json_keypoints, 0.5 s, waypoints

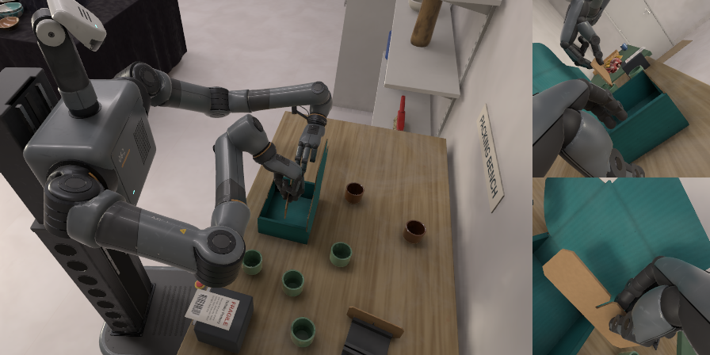R 506 23 174, 2 -27 -96, 100 -7 4, 0, tips 17 40 123, 24 55 124, 6 54 124, -13 42 57. L 559 233 91, -10 -39 -92, 22 89 -40, 60, tips 17 -9 124, 27 -85 125, 6 -85 125, -13 -41 67. Base. Camera 475 -647 941, -3 69 -72, 100 4 0
{"right": {"points": [503.6, 55.2, 289.5, 496.3, 23.2, 173.7, 516.2, 21.8, 174.5], "thumb": [17.0, 40.3, 123.3], "index": [24.2, 54.9, 124.4], "middle": [5.6, 54.0, 124.2], "ring": [-13.5, 42.0, 57.1]}, "left": {"points": [570.7, 279.7, 201.0, 567.6, 268.8, 75.1, 549.8, 197.9, 106.9], "thumb": [16.9, -8.5, 123.8], "index": [27.0, -84.6, 124.8], "middle": [5.6, -84.9, 124.6], "ring": [-13.1, -40.6, 66.7]}, "base": [0.0, 0.0, 0.000]}

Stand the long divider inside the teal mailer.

{"right": {"points": [511.9, 94.3, 251.7, 502.9, 64.4, 135.4, 522.6, 60.8, 136.6], "thumb": [18.9, 57.8, 116.9], "index": [23.2, 45.9, 121.3], "middle": [5.6, 46.9, 120.4], "ring": [-13.2, 41.2, 57.5]}, "left": {"points": [571.4, 279.8, 200.4, 568.1, 268.7, 74.5, 550.4, 198.4, 106.0], "thumb": [17.0, -8.8, 123.7], "index": [26.8, -84.5, 124.7], "middle": [5.6, -84.6, 125.1], "ring": [-13.2, -40.6, 66.8]}}
